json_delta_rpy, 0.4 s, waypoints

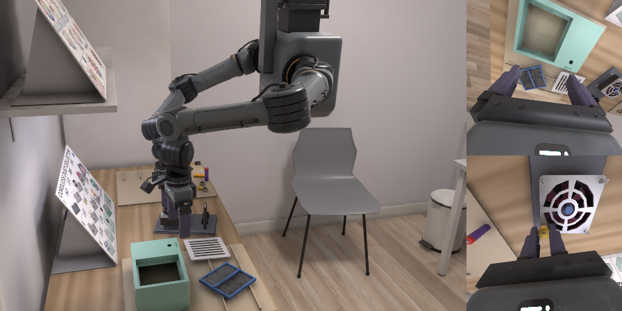R 450 -53 893, 0 0 -100, 8 100 0, 23. L 455 369 1038, 0 0 -100, 17 -98 0, 94. Base. Camera 582 1425 1653, -24 -90 -36, -97 24 2

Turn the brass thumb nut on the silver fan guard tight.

{"right": {"position": {"x": 0.7, "y": 0.8, "z": 0.0}, "rotation": {"roll": 0.0, "pitch": 0.0, "yaw": -3.8}, "grip": 0.40}, "left": {"position": {"x": 0.2, "y": 0.1, "z": 0.2}}, "base": {"forward": -0.1, "left": 0.1, "turn_left": 0.0}}
